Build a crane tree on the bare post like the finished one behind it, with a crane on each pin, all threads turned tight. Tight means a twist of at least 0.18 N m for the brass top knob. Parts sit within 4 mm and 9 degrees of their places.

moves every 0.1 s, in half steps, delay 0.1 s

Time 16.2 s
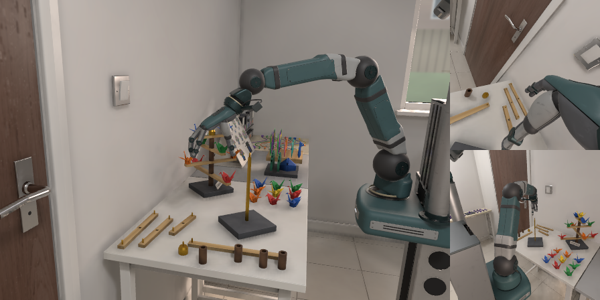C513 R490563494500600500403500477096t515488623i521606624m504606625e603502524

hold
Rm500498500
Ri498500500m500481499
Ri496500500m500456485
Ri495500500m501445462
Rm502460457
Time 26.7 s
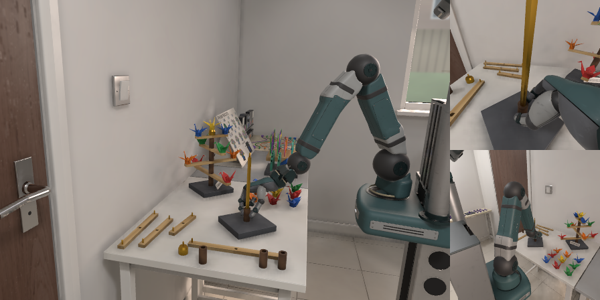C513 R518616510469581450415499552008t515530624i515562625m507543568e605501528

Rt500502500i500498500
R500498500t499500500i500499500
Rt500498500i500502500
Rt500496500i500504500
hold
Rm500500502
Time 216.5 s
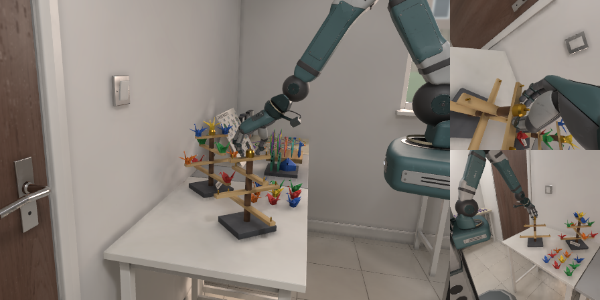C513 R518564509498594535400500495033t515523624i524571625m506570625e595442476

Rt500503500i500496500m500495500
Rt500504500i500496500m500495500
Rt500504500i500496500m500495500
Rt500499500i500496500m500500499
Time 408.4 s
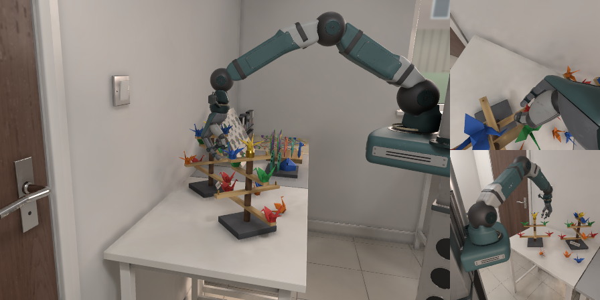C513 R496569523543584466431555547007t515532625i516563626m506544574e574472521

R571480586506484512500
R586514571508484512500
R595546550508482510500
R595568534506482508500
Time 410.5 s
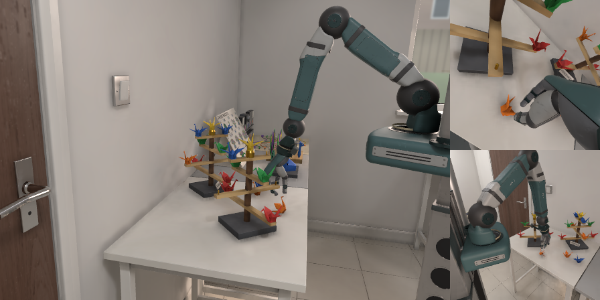C513 R550610543535593491411536527007t515532625i516563626m506544574e581466536

R511532496
R511528496
R509524498
R506514499
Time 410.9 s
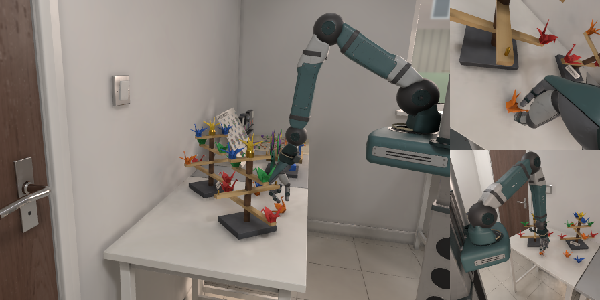C513 R552616542535593491411536526007t515532625i516563626m506544574e578471537

hold
hold
hold
Rt500506500i500496500
hold
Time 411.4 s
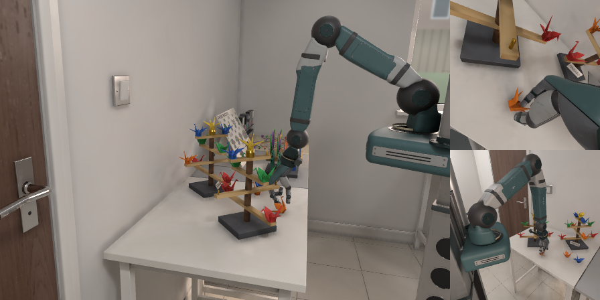C513 R553618542535593491411536527007t515532625i516563626m506544574e577472537

Rt500506500i500495500
Rt500506499i500495500
Rt500506500i501495500
Rt500502499i500498499
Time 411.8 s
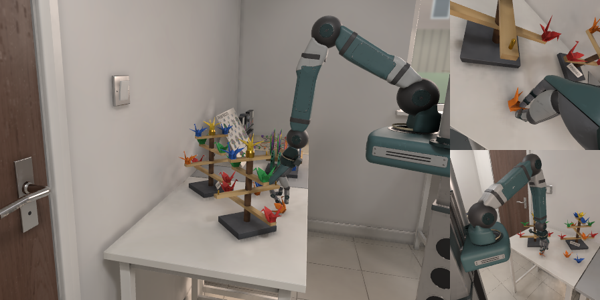C513 R553618542535593491411536527000t515538625i516558626m506544574e577472537

Rt501503498i501496498m500500498
Rm500500497
R500492500t501506499i501494499m500500497
R500480500t500506499m500500497
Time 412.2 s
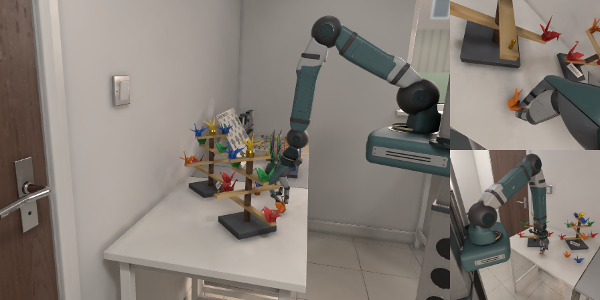C513 R553618542535593491411536527000t515539624i516557625m506544573e577472537

R500472500
R500472500
R500478500
hold
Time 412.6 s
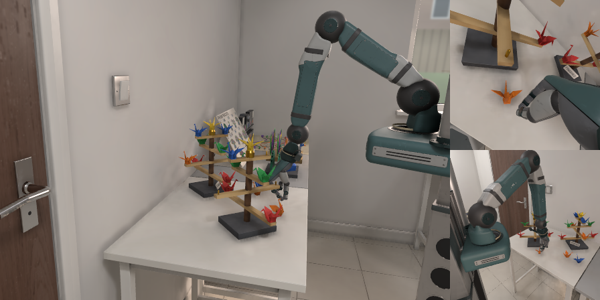C513 R553613542535593491410536527000t515542624i516554626m506544570e580468536

hold
hold
hold
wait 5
R500494502498506500500t500502499
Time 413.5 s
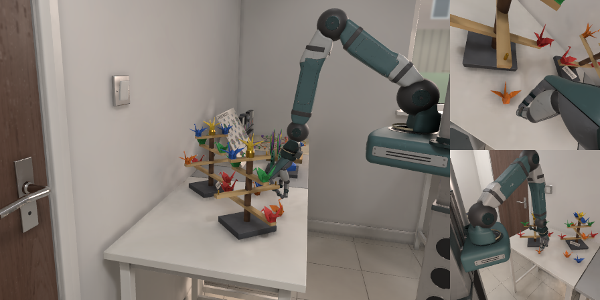C513 R553612542535593491411536527000t515542624i516554626m506544570e581467536

R500488502496514499500t500497500i500501500m500500501
R499486506492528498500t500492500i499506500m500500504
R500488508488540497500t500491500i499508500
R500492510486552497500
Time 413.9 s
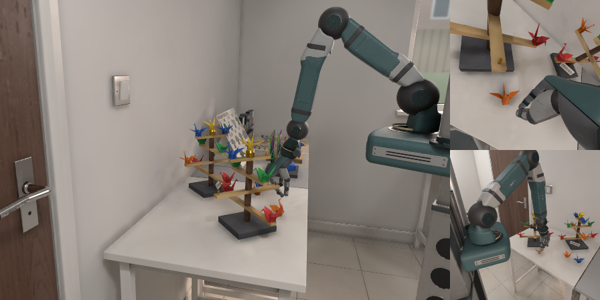C513 R553610542534593485414538535000t515539624i516555625m506544571e582465536

R500494510484558496500m500500501
R500496510484562496500
R500496510486562497500
R502498511486562497500
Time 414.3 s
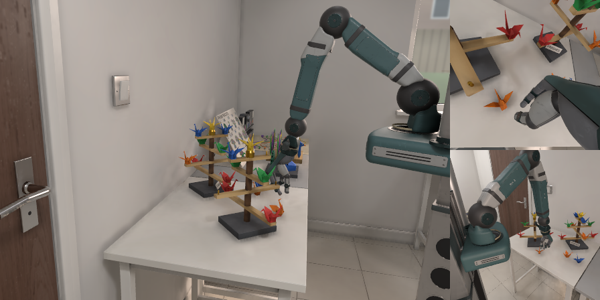C513 R552609543526589463435544562005t515532624i516561625m506544574e583465539

R502498511487562495500
R502498511489562495500
R502496509489562495500
R503496507489562493500
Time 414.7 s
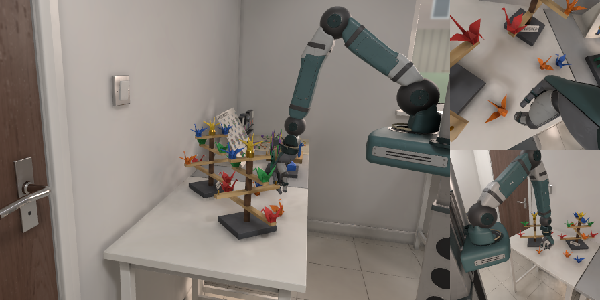C513 R551608545507584447469552579005t515532624i516562625m506544574e584465540

R501496506491560494500
R501498506491560494500
R503498507492562492500
R501498504494562492500
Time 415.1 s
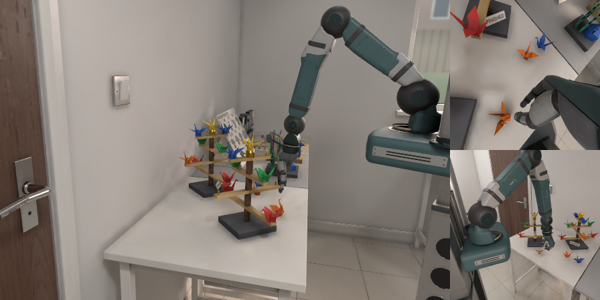C513 R551607546486581443508559581005t515532624i516562625m506544574e585464541

R500500502494560492500
R497506497495554493500
R495514495497546493500
R494522492497530493500
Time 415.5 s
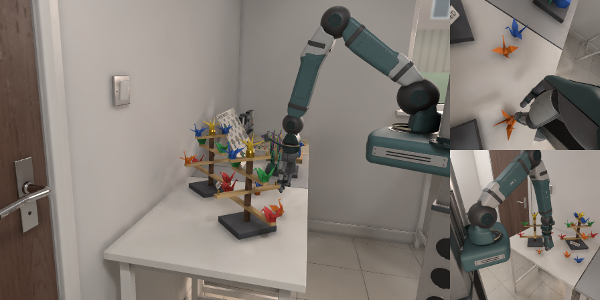C513 R550607546467580450544560567005t515532624i516562625m506544574e584465540

R492524492499514496500
R494516492
R498506498500502500500
hold
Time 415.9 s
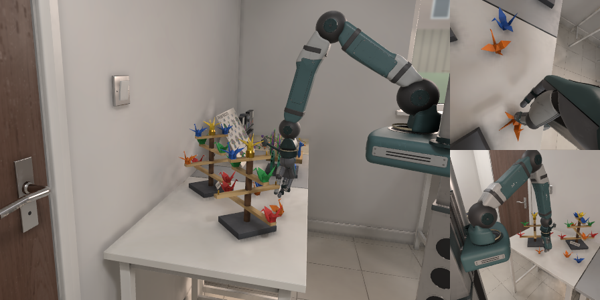C513 R548612545462580454555559559005t515532624i516562625m506544574e581468539

hold
R497504497498496498500
R493508494497492495500
R489512493495490493500
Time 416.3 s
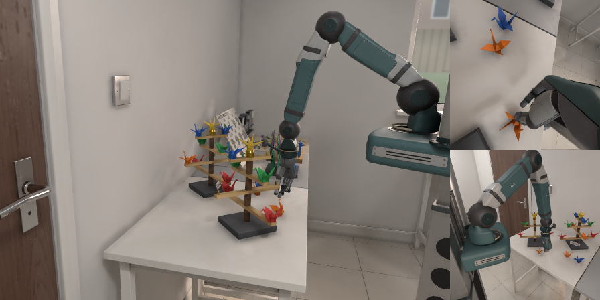C513 R548612545462581454555559559005t515532624i516562625m506544574e580469539

R487516493496488491500
R486520491496488491500
R486522489495490493500
R489522485499492496500
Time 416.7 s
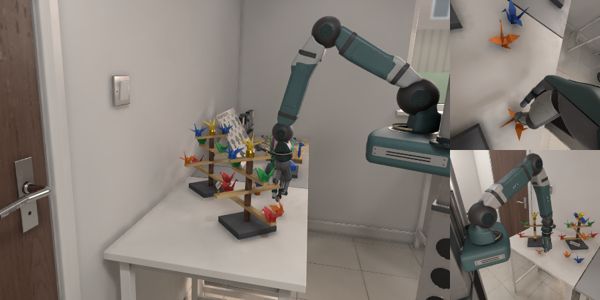C513 R546615543472581449554557562005t515532624i516562625m506544574e577473539

R493522486498494498500
R494520488500496500500
R496518491500496500500
R497510493
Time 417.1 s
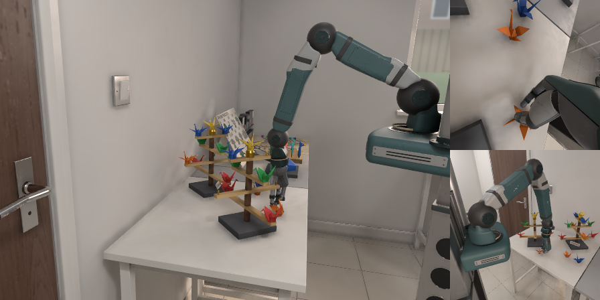C513 R544619540476581447552557564005t515532624i516562625m506544574e574477538

hold
hold
hold
Rt500504500i500495500
R500500500
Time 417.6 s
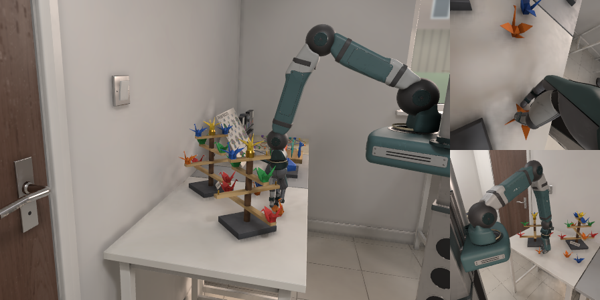C513 R544621539477581447551557564005t515532624i516562625m506544574e573479537

Ri501494500
Rt500503500i501494500
Rt500503501i501494500
Rt500503500
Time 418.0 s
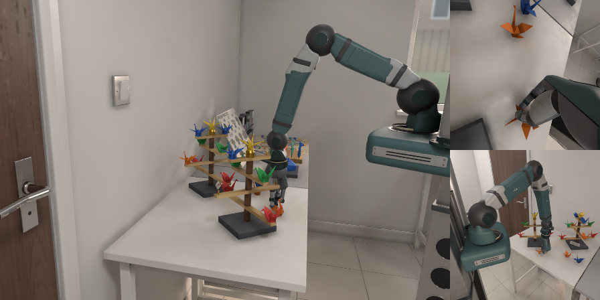C513 R544621539477581447551557564000t515536624i516555626m506544574e573479537

hold
Rt500503498i501495498m500500499
R500494500t500503499m500500498
R500482500t500504499i500495499m500500497
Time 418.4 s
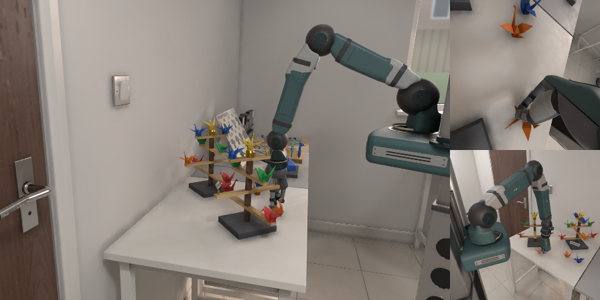C513 R544621539477581447551557564000t515537624i517552626m506544574e573479537

R500472500m500500497
R502470500
R500476500
hold
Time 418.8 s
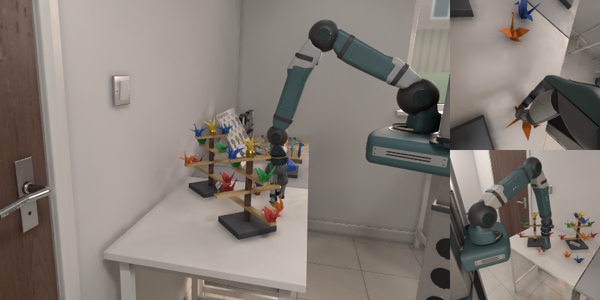C513 R544616539477581447551557564000t515538624i516552626m506544570e575475537

hold
hold
R502494502502502502500
R503488503503506507500
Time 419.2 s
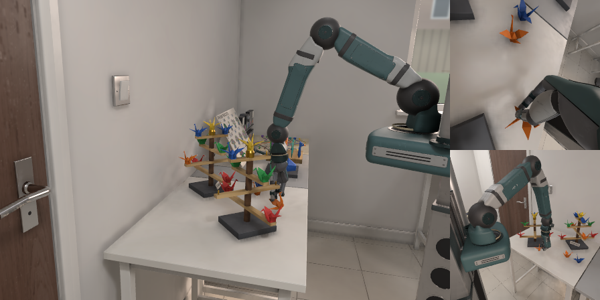C513 R544615539477581447551557564000t515538624i516552626m506544570e576474536

R506486508505514513500
R508486510508524520500
R511490513510530527500
R511494515509534533500
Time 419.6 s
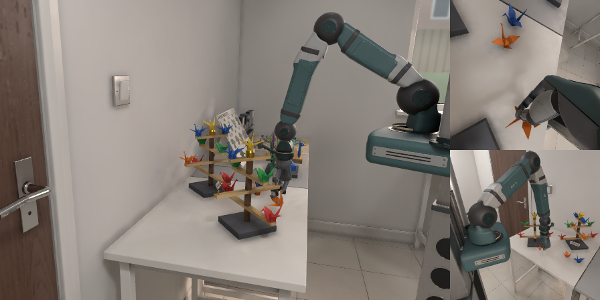C513 R544612541461580454553560560000t515538624i517552626m506544570e579470536

R511496515508536535500
R511498515507534534500
R511498515505534534500
R511500517502534535500
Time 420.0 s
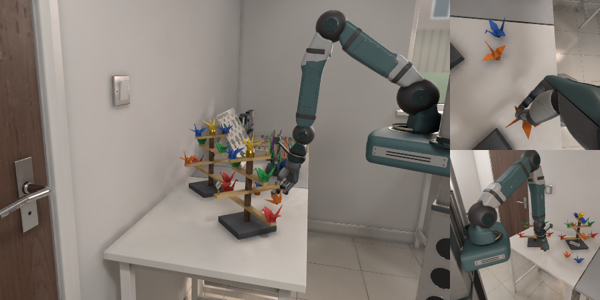C513 R546611545433569472551570551000t515538624i517552626m506544570e580468537

R509500516502534537500
R509502514500532537500
R509508514498528534500
R507516514500522529500
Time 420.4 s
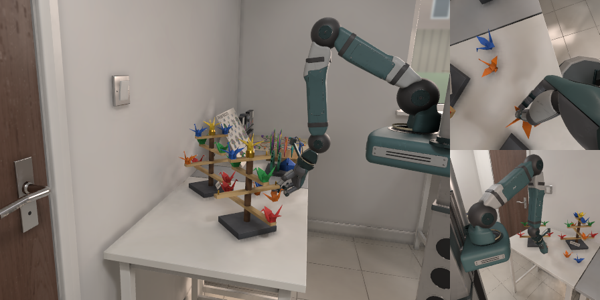C513 R547610549413549491542582540000t515538624i517552626m506544570e577473540

R504522509499514520500
R503524505499508512500
hold
R502506500
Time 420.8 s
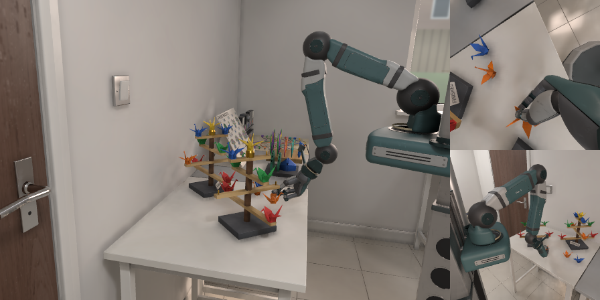C513 R548615550407537499534587536000t515538624i517552626m506544570e572483543

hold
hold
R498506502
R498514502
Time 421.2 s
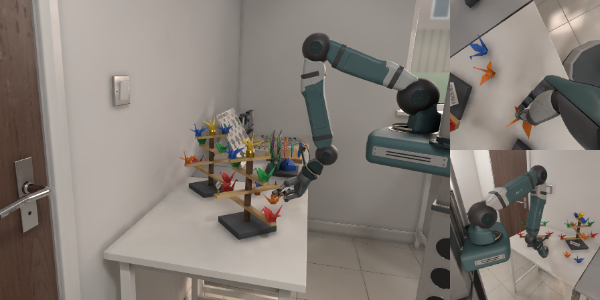C513 R548615550407537499534587536000t515538624i517552626m506544570e572484543

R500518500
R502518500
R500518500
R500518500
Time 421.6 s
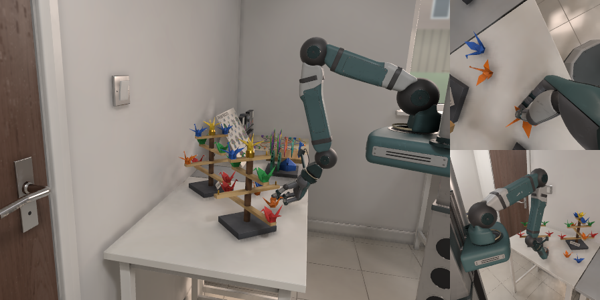C513 R547618551407537499534587536000t515538624i517552626m506544570e571488543

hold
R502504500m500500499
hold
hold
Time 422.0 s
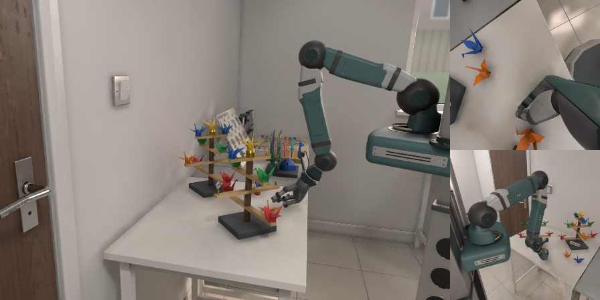C513 R547620551407537499534587536000t515539624i517550625m506544570e570490544

hold
Rt500500499i500501500m500500501
Rt500495500i499508501m500500503
Rt500492500i498513500m500500505
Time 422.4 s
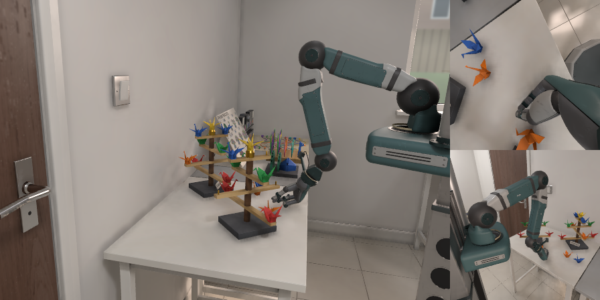C513 R547620551407537499534587536000t515538624i517551625m506544570e570491544

Rt500492501
Ri499507500
Rt500498500
hold
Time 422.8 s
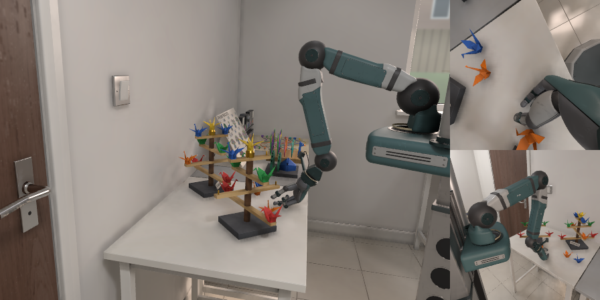C513 R547620551407537499534587536009t515530624i515563626m506544574e570491544

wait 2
R502498500
R508496500500502500500
R515494499
R525490499500504500500
R533486499500504500500
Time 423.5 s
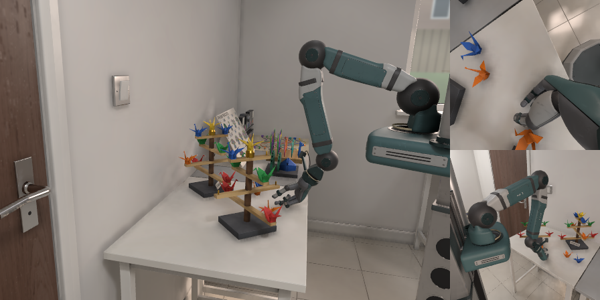C513 R549620550407537500535587535009t515530624i515563626m506544574e570490544

R537486500500504500500
R531488501500504500500
R518492500
hold
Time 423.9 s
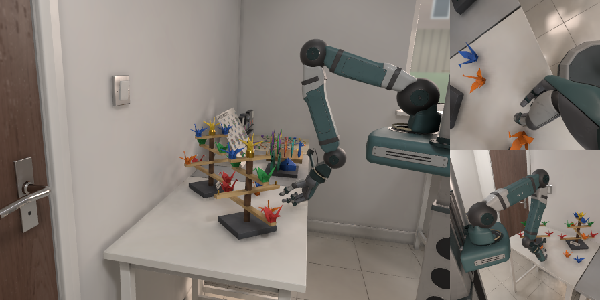C513 R556617551407537502536587534009t515530624i515563626m506544574e571489546

hold
hold
R498494502502496498500t500503499i500496499m500500499
R496486501504492493500t500504499m500500497
R489480502507482485500t500502500i500498500m500499500
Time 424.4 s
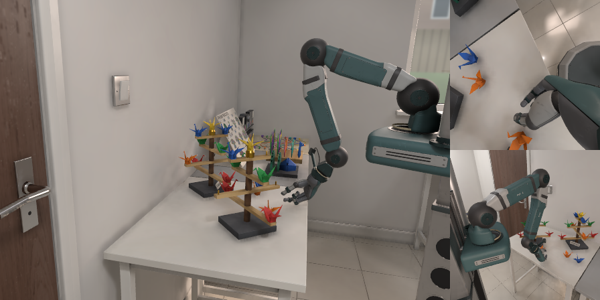C513 R557616551407538502536586535008t515530624i515563625m506544574e572488546

R481480504511472478500t500501500i500499500m500500499
R474480504513462472500t500501500i500499500m500500498
R472482506513456468500t500499500i500502500m500500501
R472484506511452468500t500499501
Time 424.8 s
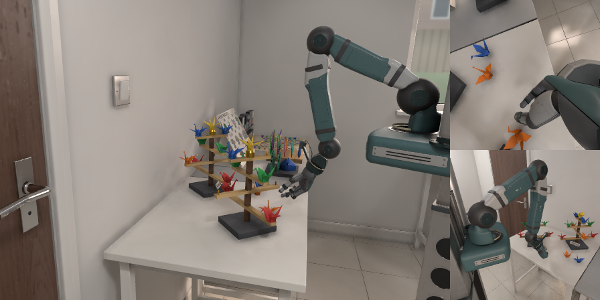C513 R553613551415551488540578548004t515533624i516560625m507544572e576477545

R472484506509450469500
R470484505507450471500
R470486505505450470500
R470488504502450472500
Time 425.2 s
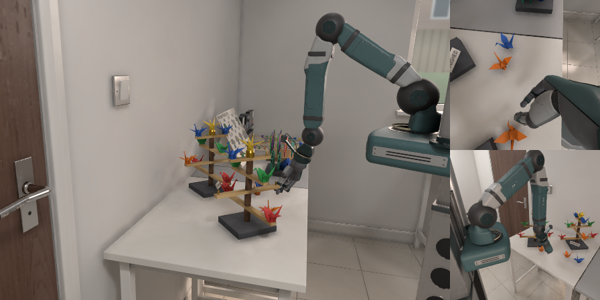C513 R549611551434568469537566565006t515532625i516562625m507543574e582468543

R469488503500448473500
R469488503499446475500
R469492501498446475500
R474500496495452478500
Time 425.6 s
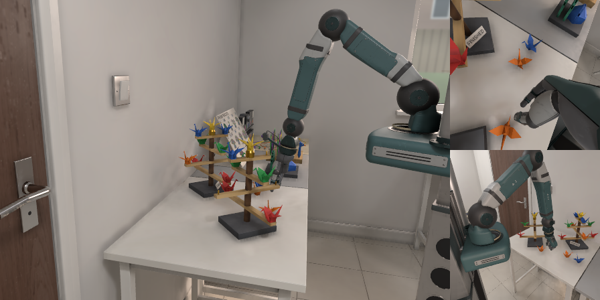C513 R543608551468580449520559579006t515532625i516562625m507543574e583466542

R477510491496458483500
R484518488496470489500
R493522486497482493500
R498516491498492498500
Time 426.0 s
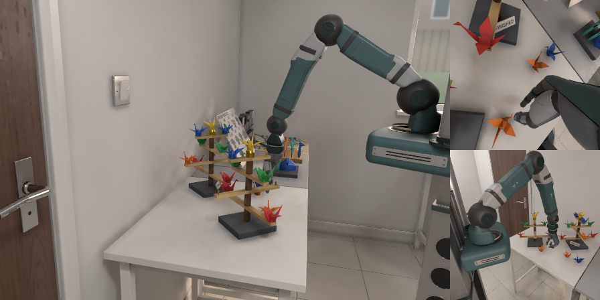C513 R539610549496580440503560580006t515532625i516562625m507543574e580471542

hold
hold
hold
R499506494
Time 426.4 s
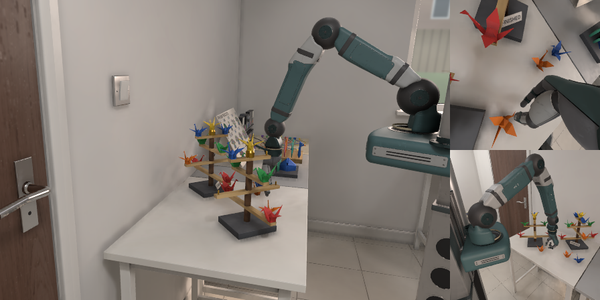C513 R539612548499580440501560580006t515532625i516562625m507543574e578473542

R501516488500498500500
R500522484500496500500
R501526480500496500500
R501528480500496500500
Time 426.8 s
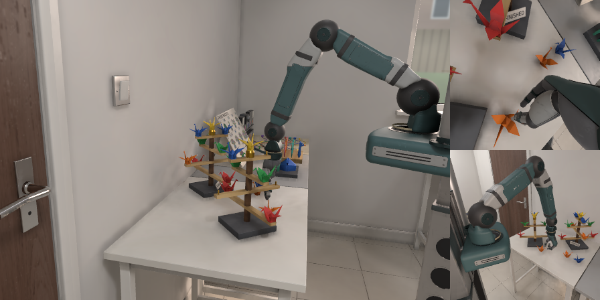C513 R539615546500580440500560580006t515532625i516562625m507543574e577475541

R501528480500496500500
R500524482500496500500
R502520484500496500500
R500512492
